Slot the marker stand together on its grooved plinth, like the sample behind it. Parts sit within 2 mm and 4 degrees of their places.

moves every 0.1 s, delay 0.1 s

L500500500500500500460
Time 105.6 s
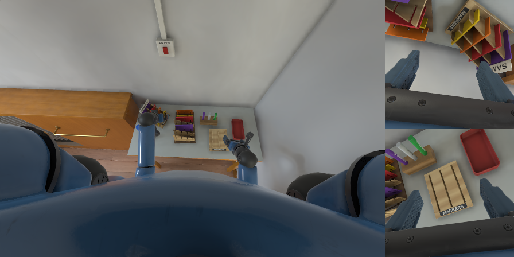C564 R558686324502573569597516480094e548644204 L444686363502581559400503500094e445655251

R496500500500499500500 L498501495499503500460
R490500500500496500500 L496503488497508501460
R481499500500493500500 L491506477492514503500
R471499500500490500500 L486509466488520506460
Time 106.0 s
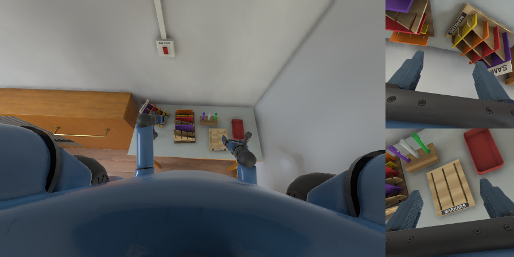C564 R555686324499573569597516484094e549644204 L443687359506583555400502508074e445655249

R468500499500488500500 L483511459484523509460
R470500498500488500500 L481512458481524511469
R477500498500491500500 L480512458480523514500
R485500498500495501500 L480511459480522516500
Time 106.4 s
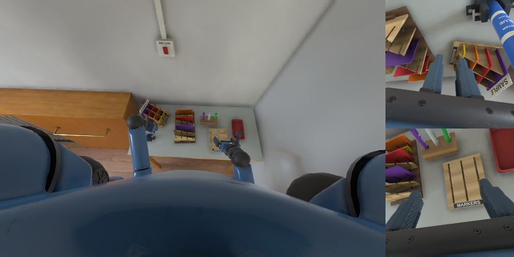C564 R542686323488573568599515500094e557644204 L435692342508595530410494542022e446655248

R492500499500497501500 L479510459479521518500
L478509460480520520500
L478508461481520520500
L478507461480520520500
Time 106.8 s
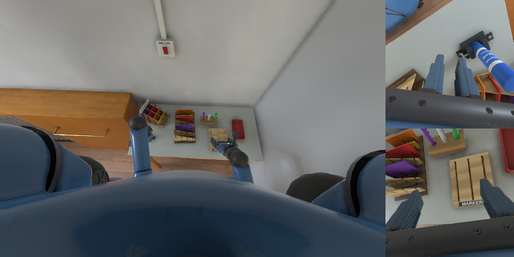C564 R539686323485573567599516504094e559644204 L426696324486599501430489571022e446654247

L479506465480519519500
L482505470482518516500
L486504477487514512500
L491502485492509507500
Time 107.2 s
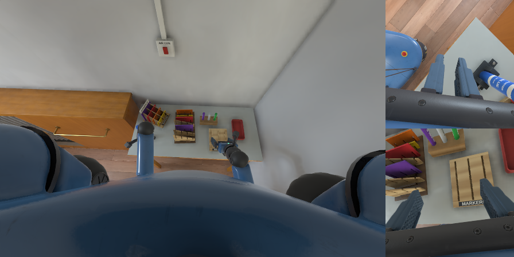C564 R539686323485573567599516504094e558644204 L417699310460590482455497589022e446654241

L496501493496505504500
hold
L499500500
hold
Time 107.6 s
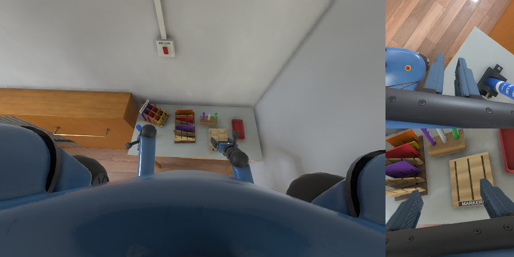C564 R539686323485573567599516504094e558644204 L416699307454586481461500592022e446654238

hold
B501497495
B505490483
B509481466
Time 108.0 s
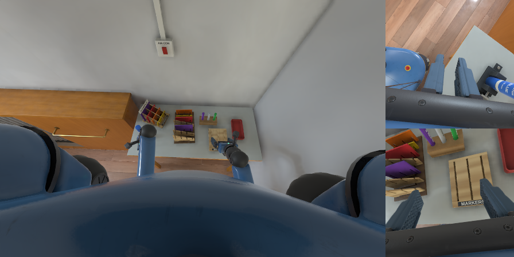C564 R540685323485573567599516504094e559644205 L416700307454587481461500592022e446654238

L504499501 B513473451
B516466441
B517462436
B517462435
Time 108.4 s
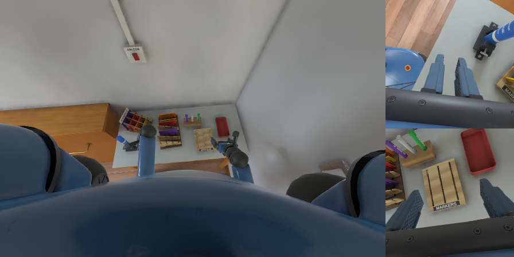C564 R540686323485573567599516504094e558644204 L416700307454587481461500592022e444654236

B515466439
B512472448
R497498497 B509479461
B505488477
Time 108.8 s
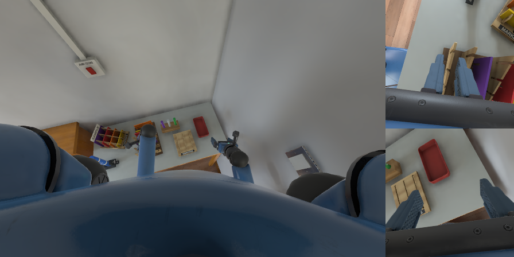C564 R539686322485573567599517504094e556644204 L415699307453586480461500592022e443653237

hold
hold
hold
hold
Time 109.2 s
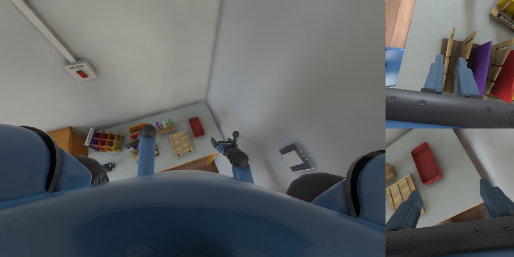C564 R539686323485573567599516504094e558644204 L416699307454586481461500592022e446654239

hold
hold
hold
hold
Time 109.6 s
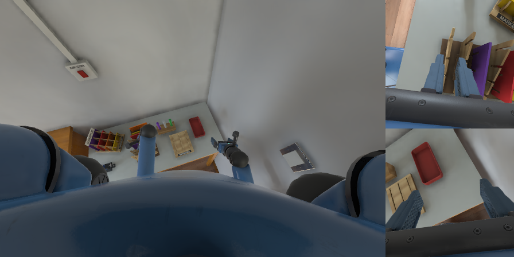C564 R539686323485573567599516504094e558644204 L415699307454587481461500592022e445654238

hold
hold
L499512499
L499525499
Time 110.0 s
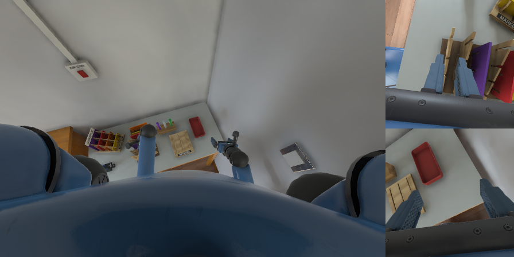C564 R539686323485573567599516504094e559644204 L416700307454587481461500592022e446654239

L499534500
L500537500
L500530500
L500518500
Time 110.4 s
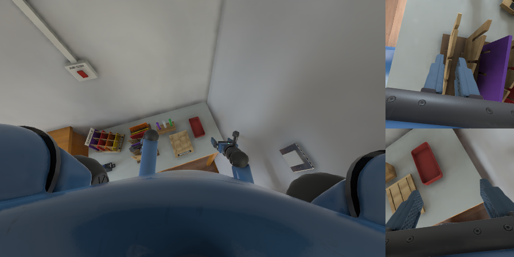C564 R539686323485573567599516504094e558644204 L415715306454586480461500592022e446654239

L500508500
L500502500
hold
L500500500500499500478
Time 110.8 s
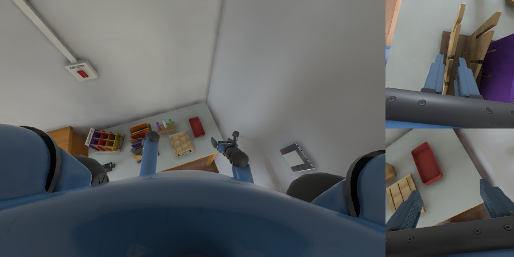C564 R539686323485573567599516504094e558644204 L415718307454587481461500592022e446654239

L500500500
hold
hold
hold
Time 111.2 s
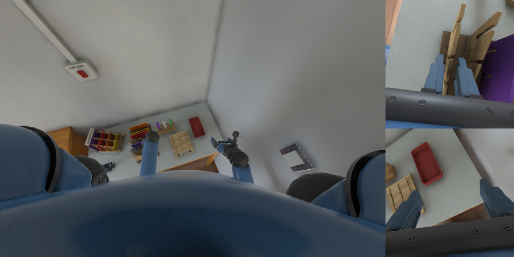C564 R539686323485573567599516504094e558644204 L415718307454587480460500592018e446654240

hold
hold
hold
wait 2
L500489500
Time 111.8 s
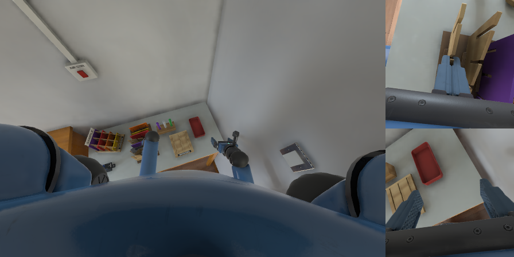C564 R539686323485573567599516504094e558644204 L415718307454587480460500592004e446654240

L502477501500502500500
L512468506500509500500
L524462512500517500500
L533462516500522500500
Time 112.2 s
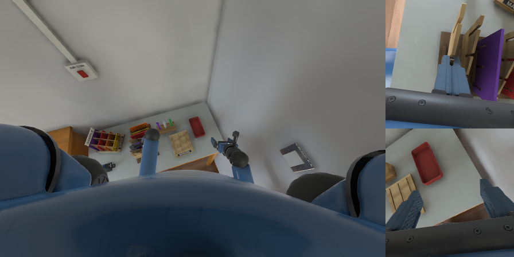C564 R539686323485573567599516504094e559644204 L419708308452587485469500595004e446653238

L537468518500525500500
L540483520499528500500
L542498522499529500500
L544506523500529499500
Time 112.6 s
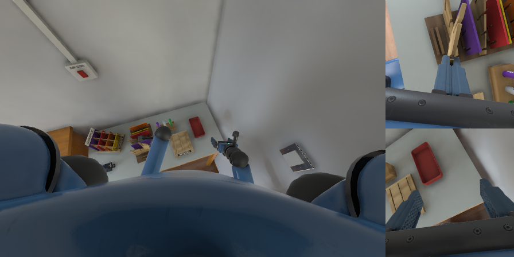C564 R539686323485573567599516504094e558644204 L435697317450586504508500600004e441653238

L544509522500529499500
L545509521500530499500
L546509521500530499500
L546509522500530499500
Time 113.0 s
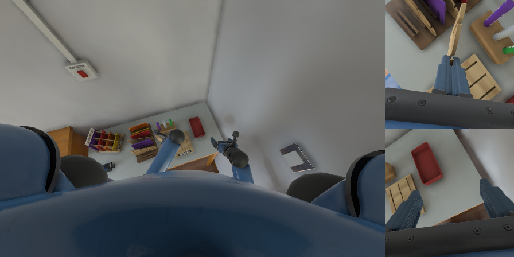C564 R539686323485573567599516504094e558644204 L455700326457587525550500586004e440654242

L546509521500530500500
L546509521501530500500
L545510520501529499500
L540516517500525499500
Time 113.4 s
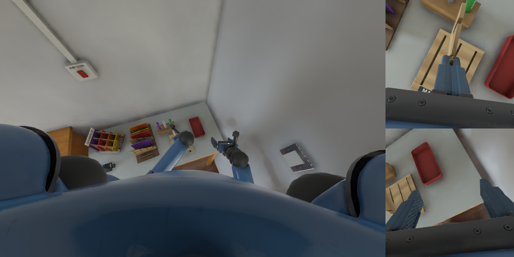C564 R539686323485573567599516504094e558644204 L475704335471586542583501556004e442654248

L531522513500519499500
L518521508500511499500
L506517503
L501510500500501500500
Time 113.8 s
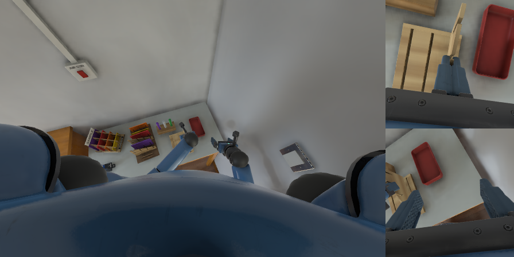C564 R539686323485573567599516504094e558644204 L485712340482587547594500535004e444655251

hold
hold
hold
L500503501498501499500
L501507501497501499500
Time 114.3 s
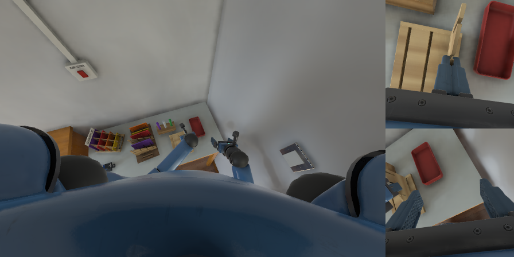C564 R539686323485573567599516504094e558644204 L486714340482586547594500535004e445655252

L501506501
L501503500
L500502501
L499502501
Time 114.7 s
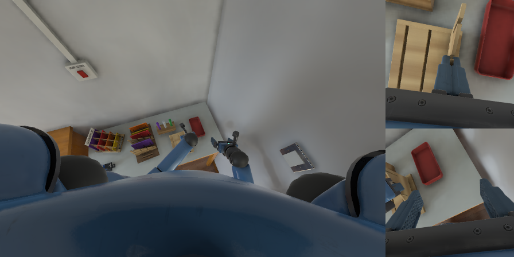C564 R539686323485573567599516504094e558644204 L486716340484588545594500534004e445655253

L499502501
L500504500501500500500
L500506499502500501500
L500506499502500501500
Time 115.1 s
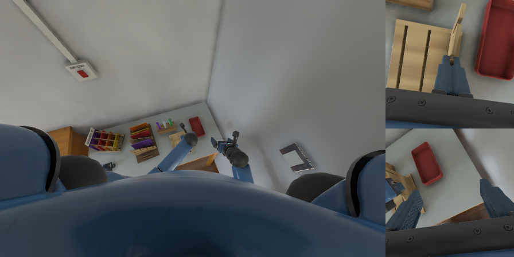C564 R539686323485573567599516504094e558644204 L486717341484588546594500534004e445655253

L500505499
hold
hold
L499502500500500500510
L499500500500500500512
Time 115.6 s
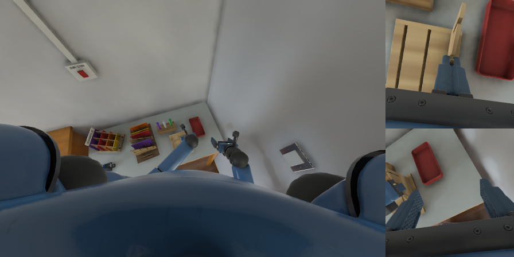C564 R539686323485573567599516504094e559644204 L486718341483586547594500534004e445655253

hold
hold
hold
L500498500
